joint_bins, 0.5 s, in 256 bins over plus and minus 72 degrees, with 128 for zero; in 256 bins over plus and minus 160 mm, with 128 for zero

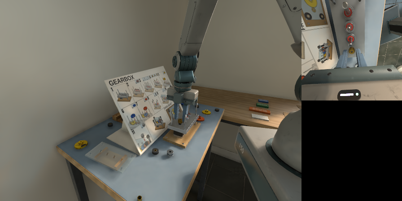R joints 8 27 -31 133 32 27 45, 358 -207 951, 0 0 -100, -94 35 0, 24. Torso joints 598. Base. Camera 345 320 1231, 24 -90 -37, -97 -25 -1

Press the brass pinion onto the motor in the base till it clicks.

129 128 129 128 128 128 127 18 128 128 128 128
